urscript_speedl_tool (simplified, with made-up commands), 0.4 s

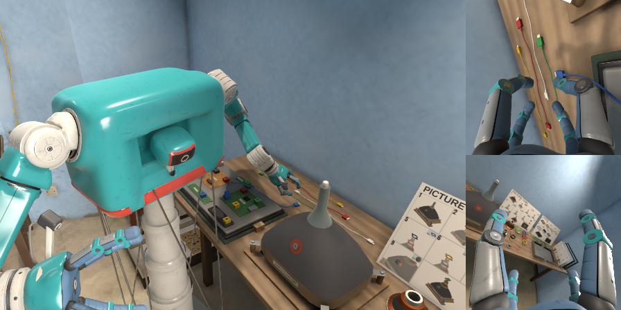R -134 346 304, 96 7 27, 27 -1 -96, 126, tips 0 -73 123, 72 0 123, 0 72 123, -72 0 123. L 234 705 1057, 66 73 17, -33 48 -81, 44, tips 0 29 123, 28 0 123, 0 -28 123, -29 0 123. Base. Camera 801, 0 47 88, 100 0 0

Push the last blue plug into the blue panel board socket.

right: speedl(in_tool([0.000, 0.001, 0.000, 0.00, 0.00, 0.00]), a=5)
right: rq_move(0)
right: set_thumb([0.000, 0.000, 0.000])
right: set_index([0.000, 0.000, 0.000])
right: set_middle([0.000, 0.000, 0.000])
right: set_ring([0.000, 0.000, 0.000])
left: speedl(in_tool([-0.053, 0.065, 0.081, 0.37, -0.19, -0.45]), a=5)
left: rq_move(166)
left: set_thumb([0.000, 0.000, 0.000])
left: set_index([0.000, 0.000, 0.000])
left: set_middle([0.000, 0.000, 0.000])
left: set_ring([0.000, 0.000, 0.000])
set_base([0.000, 0.000, 0.000])
